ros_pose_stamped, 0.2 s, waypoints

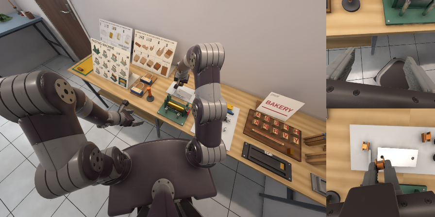R 565 -228 119, 29 -14 -95, -43 -90 0, 17. L 326 110 131, 36 -50 -79, -80 -60 1, 94. Base. Camera 9 -10 741, 50 -7 -86, -15 -99 0
right_pose: {position: {x: 0.5649, y: -0.2279, z: 0.1192}, orientation: {x: 0.962, y: -0.217, z: 0.159, w: 0.037}}
right_gripper: {position: 0.0170}
left_pose: {position: {x: 0.3258, y: 0.1103, z: 0.1307}, orientation: {x: 0.847, y: -0.421, z: 0.288, w: 0.150}}
left_gripper: {position: 0.0940}
base: {forward: 0.0000, left: 0.0000, turn_left: 0.000}

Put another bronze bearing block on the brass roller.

right_pose: {position: {x: 0.5374, y: -0.1962, z: 0.1503}, orientation: {x: 0.956, y: -0.246, z: 0.153, w: 0.043}}
right_gripper: {position: 0.0000}
left_pose: {position: {x: 0.3258, y: 0.1102, z: 0.1308}, orientation: {x: 0.847, y: -0.421, z: 0.289, w: 0.149}}
base: {forward: 0.0001, left: 0.0000, turn_left: 0.000}
